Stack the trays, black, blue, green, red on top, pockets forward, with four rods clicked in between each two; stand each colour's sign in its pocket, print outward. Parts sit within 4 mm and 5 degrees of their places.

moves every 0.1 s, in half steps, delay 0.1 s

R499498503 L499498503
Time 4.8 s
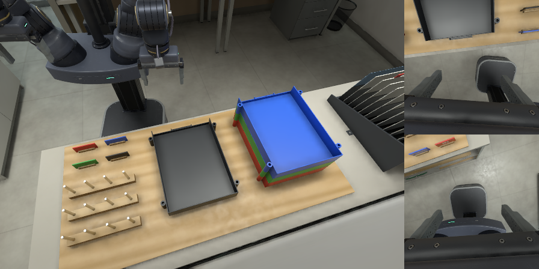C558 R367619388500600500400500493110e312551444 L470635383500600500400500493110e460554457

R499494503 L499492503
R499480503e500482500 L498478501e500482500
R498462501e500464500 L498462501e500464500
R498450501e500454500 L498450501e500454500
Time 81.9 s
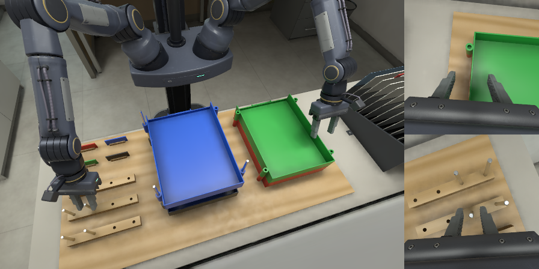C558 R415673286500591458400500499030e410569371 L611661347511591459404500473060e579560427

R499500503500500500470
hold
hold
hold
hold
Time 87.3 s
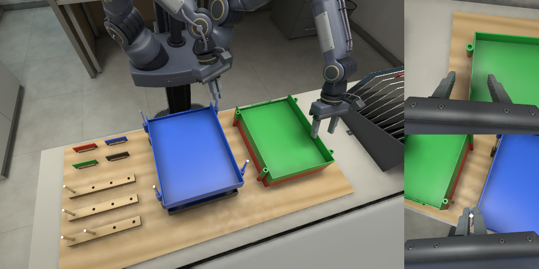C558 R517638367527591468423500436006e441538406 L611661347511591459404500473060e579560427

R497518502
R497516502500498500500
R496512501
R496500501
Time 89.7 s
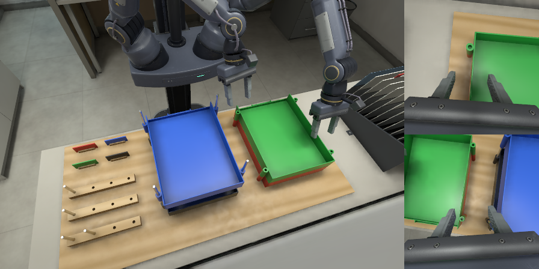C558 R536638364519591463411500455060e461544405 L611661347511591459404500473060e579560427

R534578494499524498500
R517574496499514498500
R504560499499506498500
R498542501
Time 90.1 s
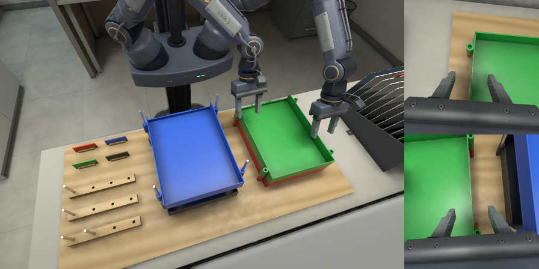C558 R545656362512591460404500472060e480555406 L611662347511591459404500473060e579560427

R497526502e512514492
R497512502500500500500e505510492
Re501504494
hold
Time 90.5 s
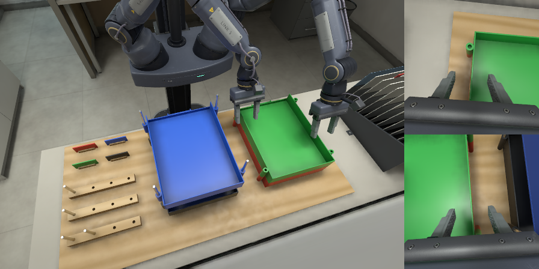C558 R545661362512591460404500473060e482557405 L611662347511591459404500473060e579560427

hold
R497526502500500500460 L498524501500500500460
R497548502500500500460 L498548501500500500460
R498554501500500500460 L498554501500500500460
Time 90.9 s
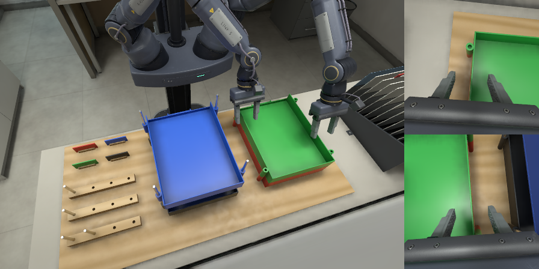C558 R545663362512591459404500473060e483557405 L611663347511591459404500473060e580560427

R498542501500500500460 L498542501499500498460
R497526502500500500462 L497524502499500498460
R498510501 L497510502
hold
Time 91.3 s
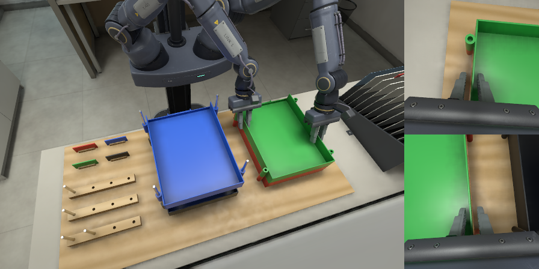C558 R545673362511591460404500473011e488562405 L611673347512590459404500473014e582565423

hold
L499498503500500500500
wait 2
R496496501 L498494501
R496482501 L498480501
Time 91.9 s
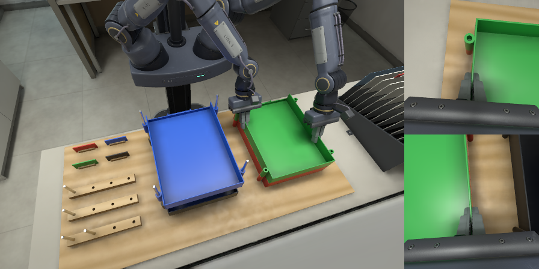C558 R545673362512591460404500473003e488562404 L611673347512590459404500473003e582565423

R496460501 L498458501
R494430502 L497428502
R488412500 L491408501
R482396498 L484394498
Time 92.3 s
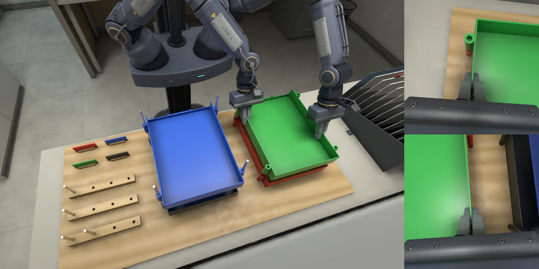C558 R544661362511591460404500472003e481556405 L610661347511591459404500473003e578559427

R472392494 L476390496e475458535
R463392491 L467390493
R455398489 L457396489
R442404485 L444400484
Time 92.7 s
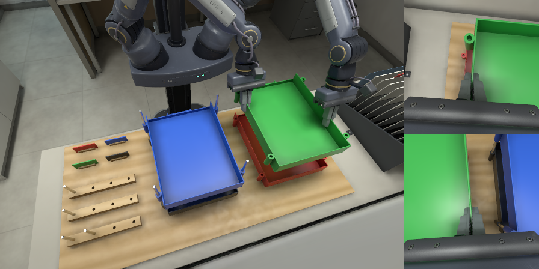C558 R538639360511591460404500472003e467546406 L604639345511591460404500472003e572550434

R429410482 L433408484
R418422480 L420420480
R409436478 L412434478
R403450475 L405448476
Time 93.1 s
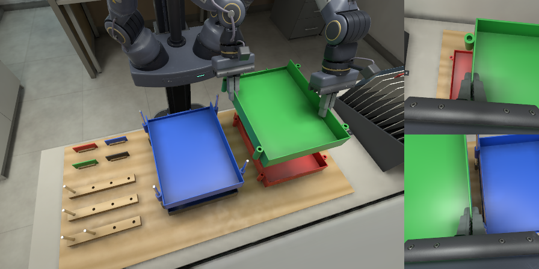C558 R525625356512591460404500472003e454540408 L591625341512591460404500472003e566545436

R394462473 L397458474
R392474473 L393472472
R389484472 L392484473
R389494472 L392494473
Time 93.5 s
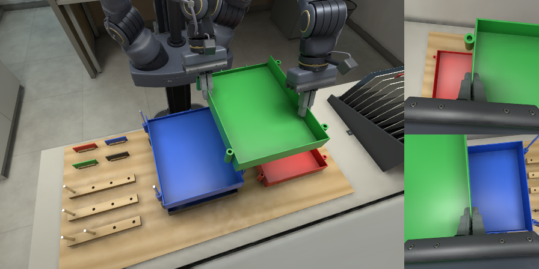C558 R503618350512591460404500472003e436536411 L569618335512591460404500472003e558543435

R392502473 L393500472
R392510473500502500500 L393508472
R394516473 L397514474
R401520476 L404520477498500501500
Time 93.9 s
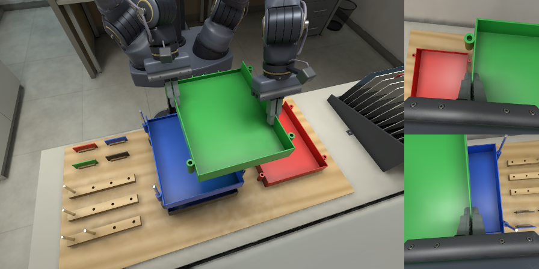C558 R481619343513590459404501472003e421535415 L547619329512591460404501472003e549543428

R410522479 L414524477
R424522482 L429524482
R444522487 L446522487
R465518494 L468518492
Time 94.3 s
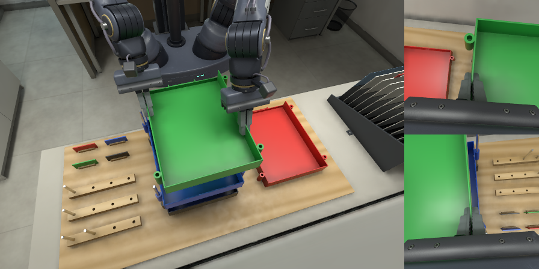C558 R463624339513591459404501472003e414536418 L530624324512591460404500472003e541545421

R484514498 L486514497
R496508501 L498508501
hold
hold
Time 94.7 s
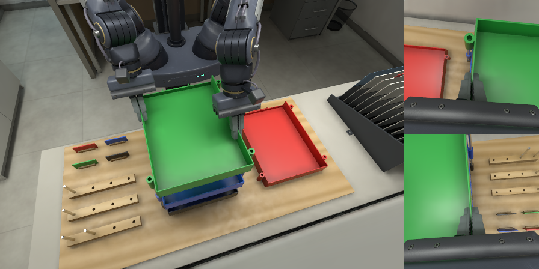C558 R460627338512590459404500472003e413536418 L526627323512591460404500472003e538546418

hold
R504504502 L504502499
R504510502 L506510498498502501500
R504514502 L506514498
R502516503 L506516501
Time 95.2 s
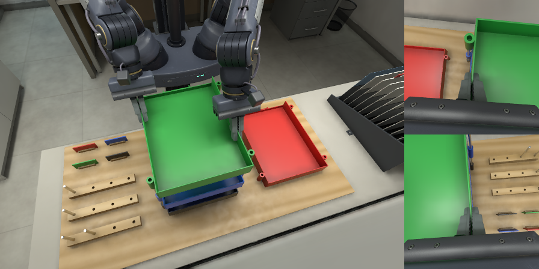C558 R460629338512590459404500472003e414536417 L526629323512591460404500472003e538547417

R502516503 L504516502
R502516503 L504514502
R502512503 L506512501
R501510502 L503508501
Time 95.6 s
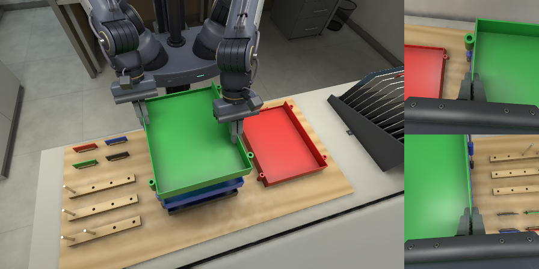C558 R460633338512590459404500472003e415536415 L526633323512591460404500472003e537547416

L504504502
L504500502
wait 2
R502500503500502500527 L504498502500502500540
R502498503 L504496502500502500540
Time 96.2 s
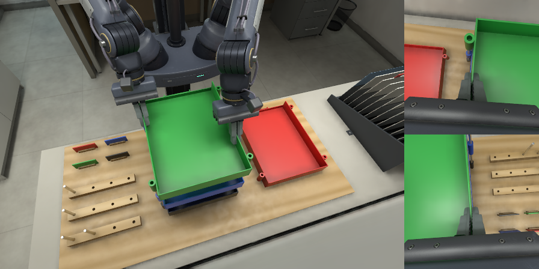C558 R460633338512590459404500472003e415536415 L526633323512591460404500472003e537548416

L504496502500500500540
R502498503500500500500 L501496502498500501540
R504494502 L499496503500500500540
R504488502 L499490503500502500529
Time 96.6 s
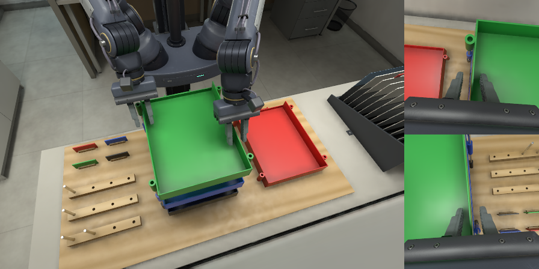C558 R460633338512591459404500473030e415536415 L527633323512591459404500472046e538547416

R502470503 L499470503
R499452503 L505450504
R496436493 L523436509
R487438480500502500500 L546438516
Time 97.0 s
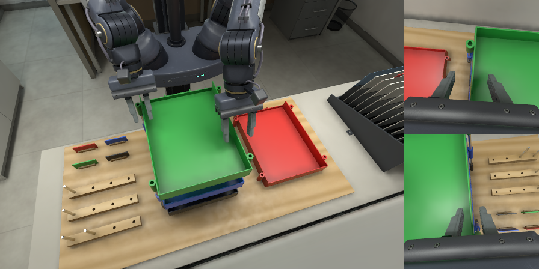C558 R460624337512591459404500473030e413536419 L528624323511591459404500473060e540545420

R470462450500504500500 L578460521
R455496424498504501500 L597492528
R447520411497506499500 L608518530
R447530411497508499500 L603528531
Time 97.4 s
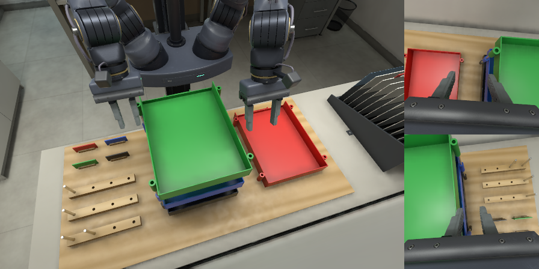C558 R454621325511590459403500475030e413537415 L544620328511591459404500473060e546543425

R444536410496508501500 L604536532
R446540413494508499500 L601542530
R446546413494510499500 L602548529
R448548417496510501500 L598550529
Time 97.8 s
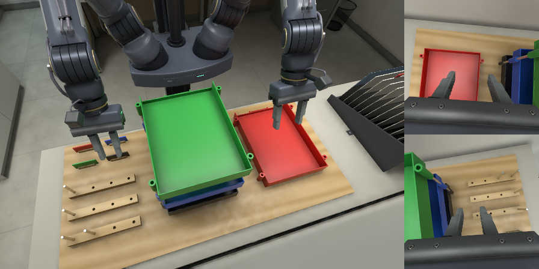C558 R441630304508589456402500482030e417543398 L569629334511591459404500473060e558544430

R449552418496510501500 L595554529
R450554420494510499500 L591558527
R450558423494510499500 L591564527
R454560425496510501500 L587566527
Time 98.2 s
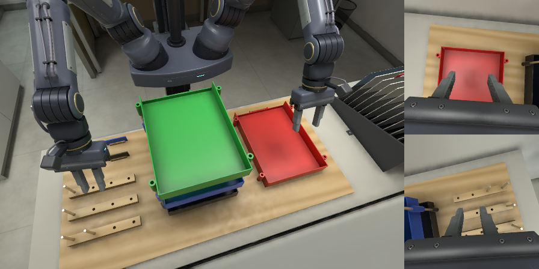C558 R432640288506588453401500488030e418550386 L586640339511591459404500473060e565547431

R456568428496508501500 L584568527
R459572433496508501500 L579572523
R463580443497508499500 L571578521
R474578457497504499500 L556578516
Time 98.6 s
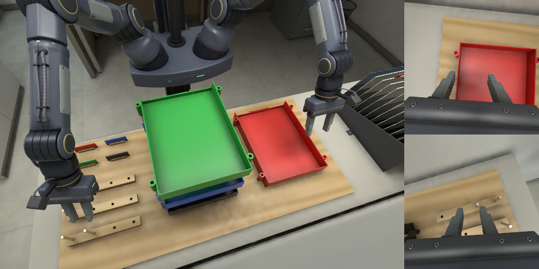C558 R422657272502587451400500495030e417569370 L605658345511591459404500473060e577557428

R484574475497502499500 L539572513
R493558490497502499500 L522558507
R500542500 L509540506
R499528503 L503526505
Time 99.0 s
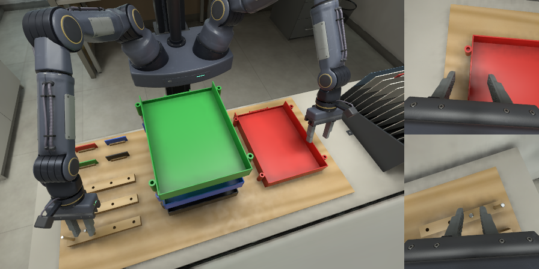C558 R420670268502587450400500496030e416577365 L611670346511591459404500473060e582564426

R499514503 L499512503
hold
hold
hold
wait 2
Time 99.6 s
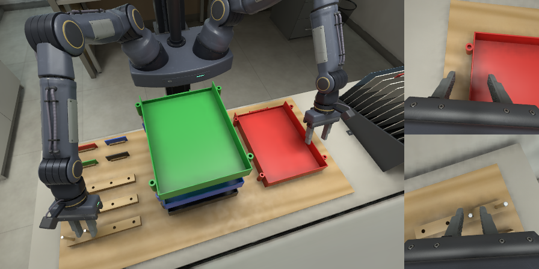C558 R420673268502587450400500496030e416579364 L611673347511591459404500473060e583566424

R502496503
hold
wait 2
R501500502500500500470
hold
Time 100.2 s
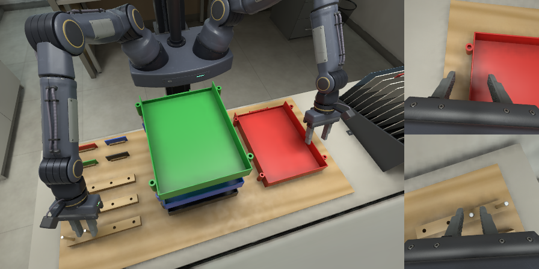C558 R420672268502587450400500496030e417579364 L611673347511591459404500473060e583566424

hold
hold
hold
hold
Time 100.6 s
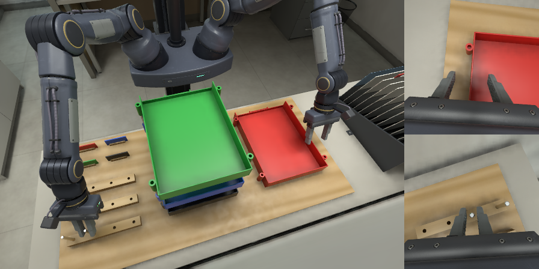C558 R420673268502587450400500496011e417579364 L611673347511591459404500473060e583566424

hold
hold
R499486503
R499464503
R501436502
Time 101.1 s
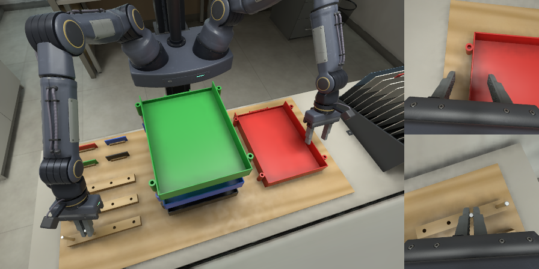C558 R420671268502587450400500496006e417577365 L611673347511591459404500473060e583566424

R504412502500498500500
R510396505500494500500
R517390508500492500500
R526390511500492500500
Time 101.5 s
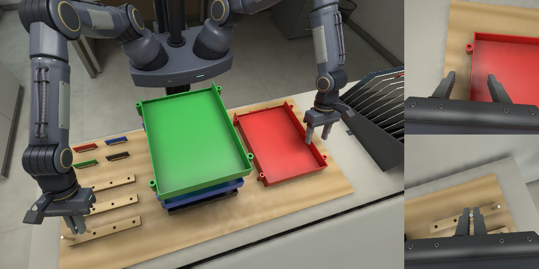C558 R422653269503587450400500494006e417567371 L611673347511591459404500473060e583566424

R538398514500492500500
R550402518500490500500
R559406521500490500500
R568412525500488500500
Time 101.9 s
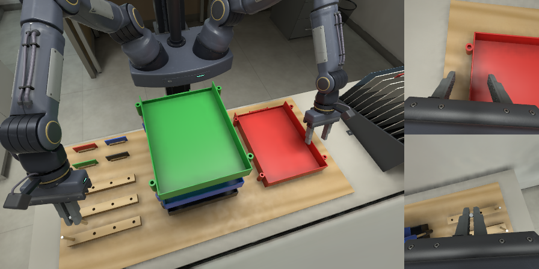C558 R430631272506587450401500487006e419559377 L611673347511591459404500473060e583566424

R577420526500488500500
R581430529500488500500
R587438532500486500500
R591448534502486499500
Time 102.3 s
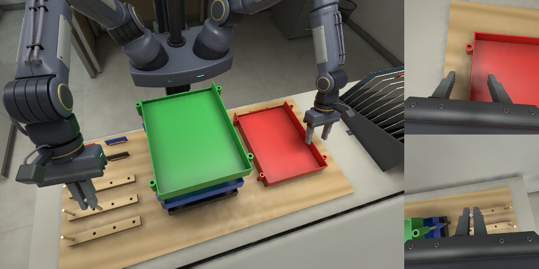C558 R445617276510587451402500480006e423554382 L611673347511591459404500473060e583566424

R596454533501486497500
R598460534499486498500
R601464535500486500500
R603470538500486500500
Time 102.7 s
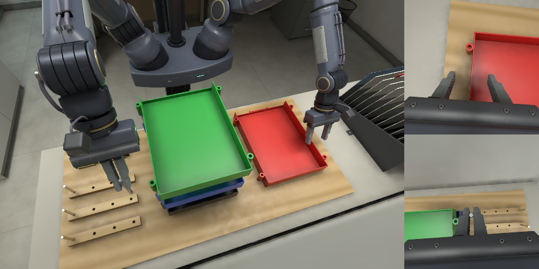C558 R467606284516586452405500469006e431549386 L611673347511591459404500473060e583566424

R605476537500488500500e534500502
R603482538500488500500
R602486536500488500500
R606492538499486498500
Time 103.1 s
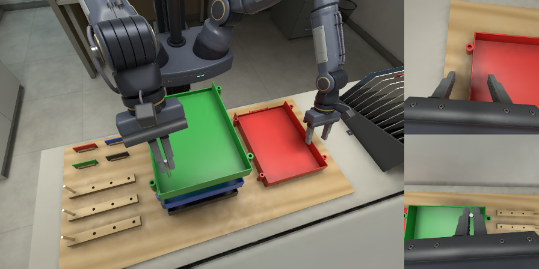C558 R489602292520587454408500460006e439549387 L611673347511591459404500473060e583566424

R602496536499488498500
R602500536500490500500
R602502536500490500500
R601508537500492500500
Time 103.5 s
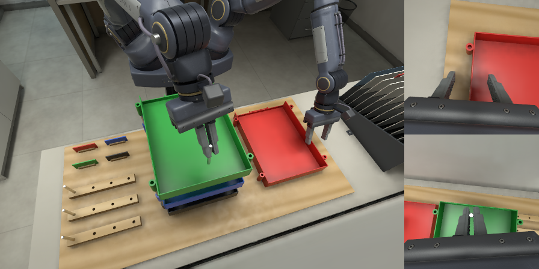C558 R509601298523587456411500453006e447550387 L611673347511591459404500473060e583566424

R594512534499494498500
R578516528499494498500
R562520522
R536522515500498500500
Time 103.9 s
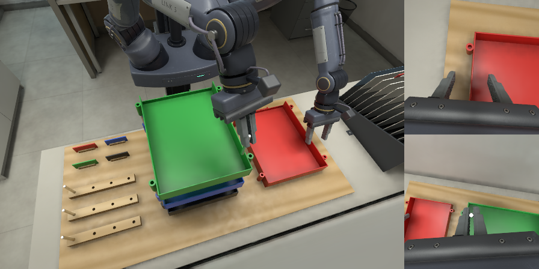C558 R531604306526587457414500448006e460555387 L611673347511591459404500473060e583566424

R515522509
R501516504
hold
hold
